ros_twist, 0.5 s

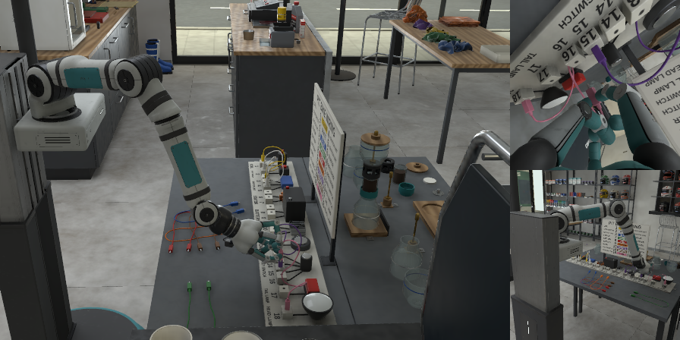R 726 -317 113, 84 -1 -55, 55 1 84, 38, tips 0 28 100, 12 -2 143, 16 21 108, -16 21 108, -12 -3 143. Base. Camera 561 -1636 1022, 6 90 -44, 100 -6 2

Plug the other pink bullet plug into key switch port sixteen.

twist: {linear: {x: 0.008, y: -0.002, z: -0.060}, angular: {x: -0.02, y: 0.00, z: 0.00}}
gripper: {position: 0.038}
thumb: {thumb_x: 0.000, thumb_y: 0.000, thumb_z: 0.000}
index: {index_x: 0.000, index_y: 0.000, index_z: 0.000}
middle: {middle_x: 0.000, middle_y: 0.000, middle_z: 0.000}
ring: {ring_x: 0.000, ring_y: 0.000, ring_z: 0.000}
little: {little_x: 0.000, little_y: 0.000, little_z: 0.000}
cmd_vel: {linear: {x: 0.000, y: 0.000}, angular: {z: 0.000}}
